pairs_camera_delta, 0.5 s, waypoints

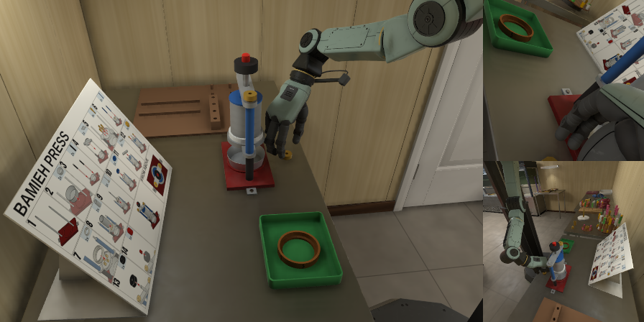R 123 -44 1018, 1 80 60, -67 45 -59, 59, tips 19 17 149, 31 95 150, 8 96 150, -13 49 79. Camera 1408, -1 -79 -61

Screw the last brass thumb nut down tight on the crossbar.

position x=+0 y=+16 z=+12 rotation rx=+0.3 ry=+0.3 rz=+0.4 grip=-20 thumb thumb_x=+0 thumb_y=+12 thumb_z=+0 index index_x=+0 index_y=-11 index_z=+0 middle middle_x=+0 middle_y=-11 middle_z=+0 ring ring_x=+0 ring_y=+0 ring_z=+0
